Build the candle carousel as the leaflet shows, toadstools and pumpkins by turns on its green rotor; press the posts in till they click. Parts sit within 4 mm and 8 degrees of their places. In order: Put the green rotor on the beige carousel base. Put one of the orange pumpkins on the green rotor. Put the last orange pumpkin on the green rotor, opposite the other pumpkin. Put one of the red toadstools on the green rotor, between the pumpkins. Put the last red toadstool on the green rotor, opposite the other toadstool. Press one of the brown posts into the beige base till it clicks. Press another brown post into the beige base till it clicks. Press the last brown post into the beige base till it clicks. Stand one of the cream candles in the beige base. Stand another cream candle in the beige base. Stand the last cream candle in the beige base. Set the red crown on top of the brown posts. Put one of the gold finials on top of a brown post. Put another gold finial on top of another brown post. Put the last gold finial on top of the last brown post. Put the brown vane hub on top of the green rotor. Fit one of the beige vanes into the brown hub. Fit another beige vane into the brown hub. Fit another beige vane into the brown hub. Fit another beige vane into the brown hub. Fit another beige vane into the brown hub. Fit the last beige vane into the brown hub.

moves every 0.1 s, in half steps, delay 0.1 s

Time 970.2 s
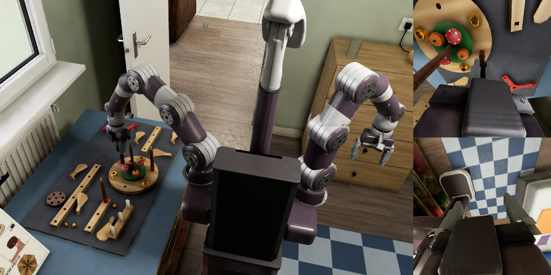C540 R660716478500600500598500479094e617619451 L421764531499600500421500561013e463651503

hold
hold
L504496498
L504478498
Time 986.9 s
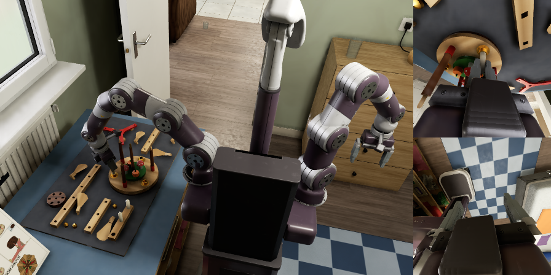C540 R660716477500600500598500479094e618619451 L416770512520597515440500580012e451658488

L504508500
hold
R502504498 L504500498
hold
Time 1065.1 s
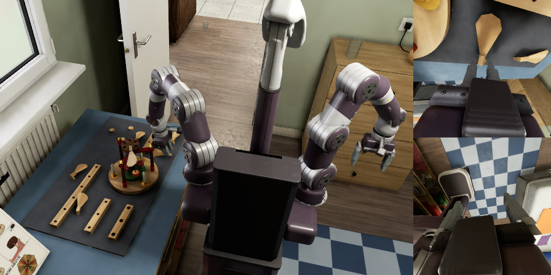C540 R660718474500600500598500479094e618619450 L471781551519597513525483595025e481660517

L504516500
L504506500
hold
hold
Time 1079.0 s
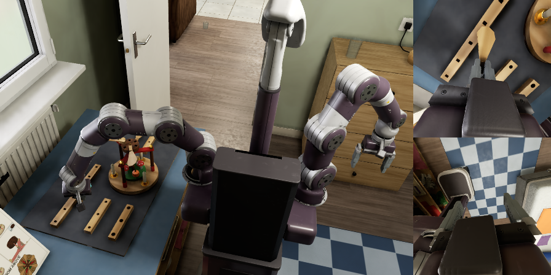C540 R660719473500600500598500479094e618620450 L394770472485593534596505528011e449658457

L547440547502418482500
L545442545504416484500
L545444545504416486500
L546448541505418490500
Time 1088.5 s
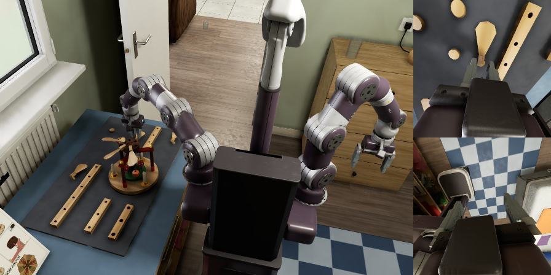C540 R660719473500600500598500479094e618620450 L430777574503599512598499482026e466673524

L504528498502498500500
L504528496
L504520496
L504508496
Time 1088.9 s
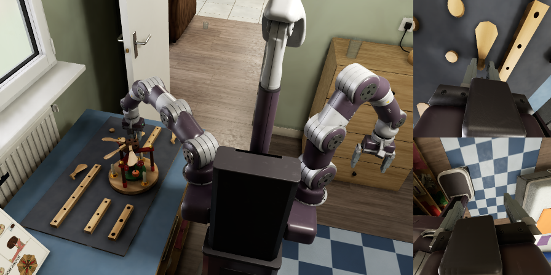C540 R660719473500600500598500479094e618620450 L430783574503599512598499483026e466677525

hold
hold
L502500496500500502474
hold
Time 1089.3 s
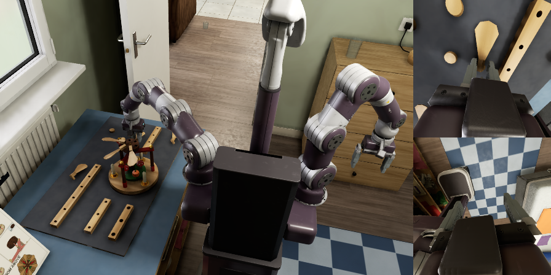C540 R660719473500600500598500479094e618620450 L430784574503599513599499483026e466678525

hold
hold
L504502496
L504484496
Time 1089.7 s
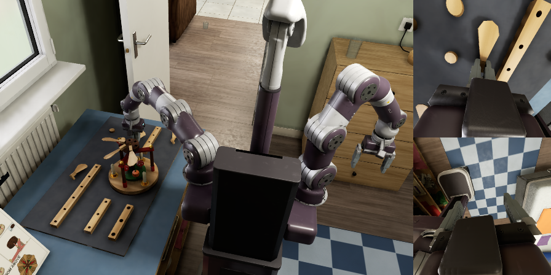C540 R660719473500600500598500479094e618620450 L430783574503599513598500482011e466678525

L505464494
L506444481500502502500
L511434459500506502500
L512420441501516506500
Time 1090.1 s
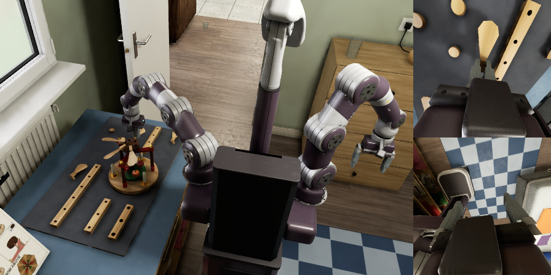C540 R660719473500600500598500479094e618620450 L430775572501599513598501482011e467671524

L516410425503526510500
L519402418503530512500
L519402418500534514500
L519404416498536516500
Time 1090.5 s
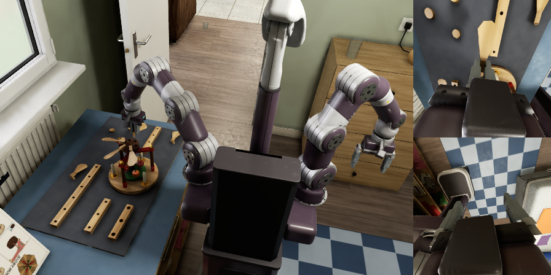C540 R660719473500600500598500479094e618620450 L434755556496599516592510463011e473649512

L522406414498538518500
L524412412498536518500
L526422412498532516500
L525448418499526512500
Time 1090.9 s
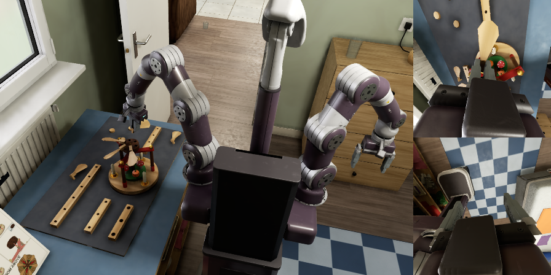C540 R660719473500600500598500479094e618620450 L438735538487597519577522440011e485630493

L524476428497520508500
L520500446497512506500
L516516466498506504500
L510516483
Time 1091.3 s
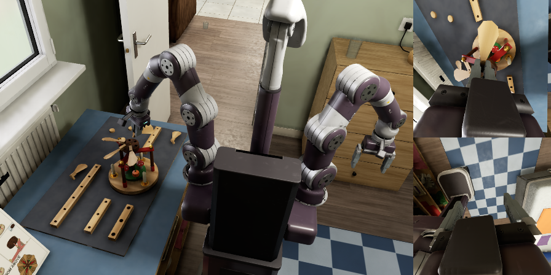C540 R660719473500600500598500479094e617620450 L442731524484596521567526431011e494623481

L507506495
hold
hold
hold
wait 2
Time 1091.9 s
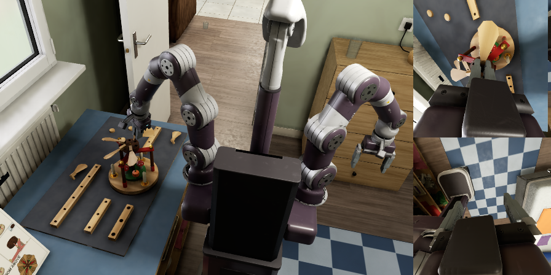C540 R660719473500600500598500479094e618620450 L443732522484597520567526430011e494623481

L506500503
hold
hold
hold
L504502500502500500500
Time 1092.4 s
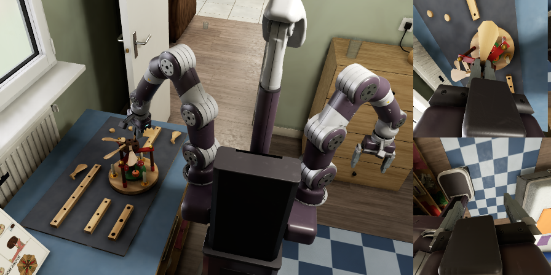C540 R660719473500600500598500479094e618620450 L443732523484597520567526430011e494623481

L504506502508502499500e460512518
L504508502514502500500
L502508500514500500500
L502506500508500501500
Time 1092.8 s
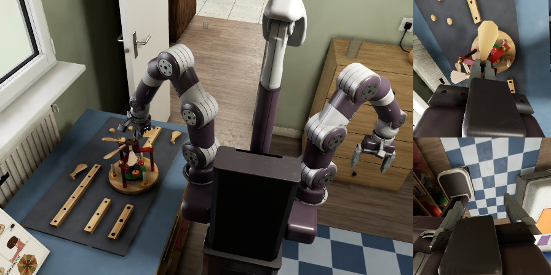C540 R660719473500600500598500479094e618619450 L443734523484595527566530431011e493623481

L502504500
L506504501
L508502501
L508500501500500496500
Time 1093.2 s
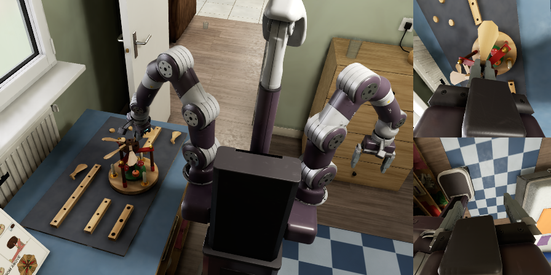C540 R660719473500600500598500479094e618619450 L443735523484594529566532432011e492624480

L508500499499500490500
L504502500498500482500
L500504502497502475500
L500506502495502475500
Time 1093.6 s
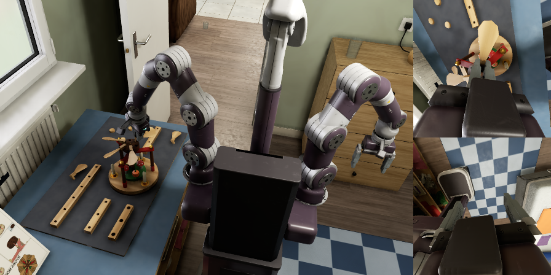C540 R660719473500600500598500479094e618619450 L444735523494596528569524431011e490625481

L500506502494500479500
L502508500492500481500
L502510500491502489500
L502512500492502495500
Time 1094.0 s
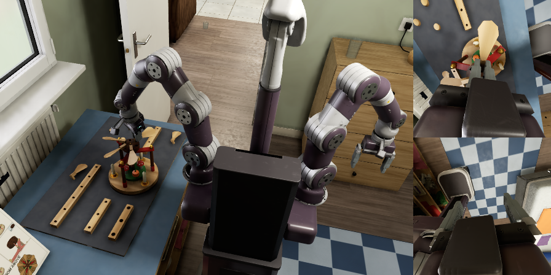C540 R660719473500600500598500479094e618619450 L443737523510597523571509430011e483627484

L502510500494500497500
L504510500
hold
R504504496 L504502496
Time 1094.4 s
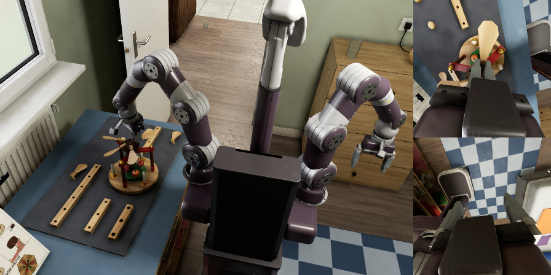C540 R660719473500600500598500479094e618619450 L443738524511597519571506430011e481629486

L502502498
hold
L504502500
hold
hold
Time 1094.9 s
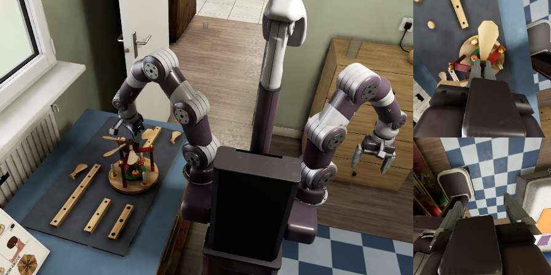C540 R660719472500600500598500479094e618619450 L442738523511597519571506430011e481629486

L504502500500500500510
L504502500500500500504
L504500500
L504486500
R504502500 L504466500
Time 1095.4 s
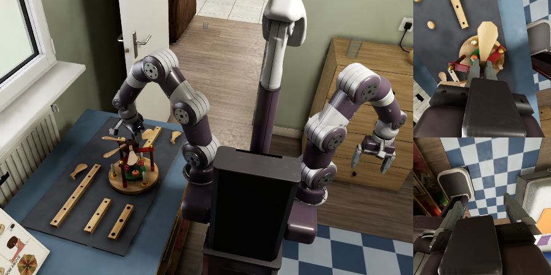C540 R660719473500600500598500479094e618619450 L442739523511597519571506430015e481629486

L509456509
L516456522500496498500
L523464547501490494500
L530474572499486490500
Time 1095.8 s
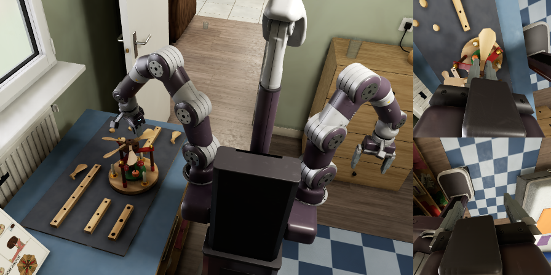C540 R660719472500600500598500479094e618619450 L444730526511597520572506431015e485626484

L538494593497480488500
L541514607498474484500
L540532611498470482500
L538548609498470480500
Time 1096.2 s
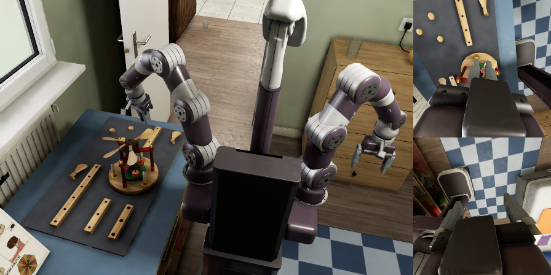C540 R660719473500600500598500479094e618619450 L450728545517597520581498442015e485629493

L537560603496470479500
L538570597496468479500
L539582587496468481500
L540592575496472481500
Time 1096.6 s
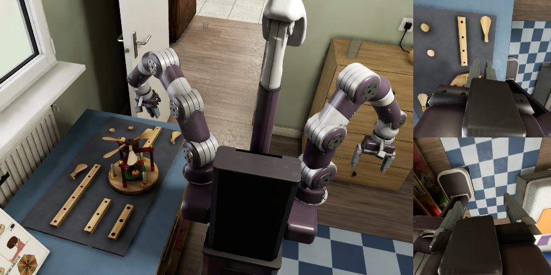C540 R660719473500600500598500479094e618619450 L458740568527594521591482463015e480641511

L544598555496474483500
L548604535496476485500
L545598511499484492500
L539588492
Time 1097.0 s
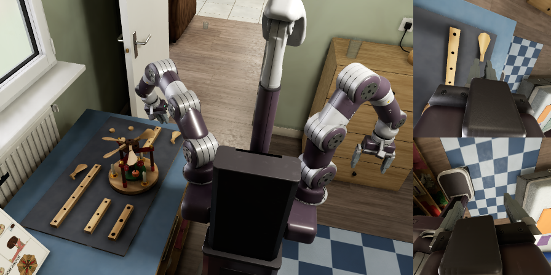C540 R660719473500600500598500479094e618619450 L467761581534591522593469482015e478659524

L530568485
L520550484
L511530487
hold
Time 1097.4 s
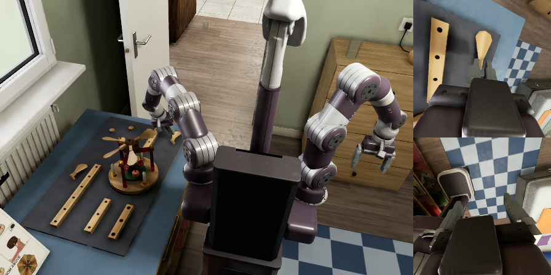C540 R660719473500600500598500479094e618619450 L473776580535591523593468484015e478667528

hold
hold
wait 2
L502500496
L501500494
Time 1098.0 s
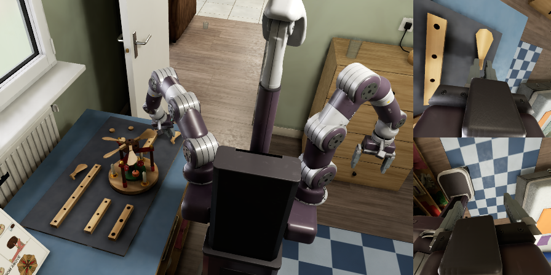C540 R660719473500600500598500479094e618619450 L473777579535591523594468484015e478668528

hold
hold
L504500498500500500507
hold
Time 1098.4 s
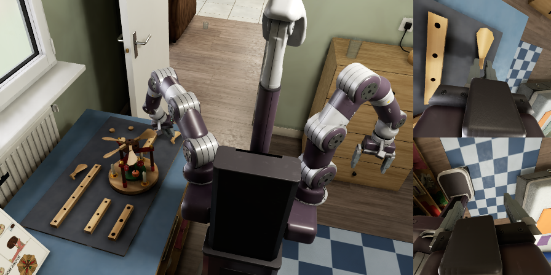C540 R660719473500600500598500479094e618619450 L473778579535591523594468484015e478668528

hold
hold
hold
L506510497500498498500
L510524497
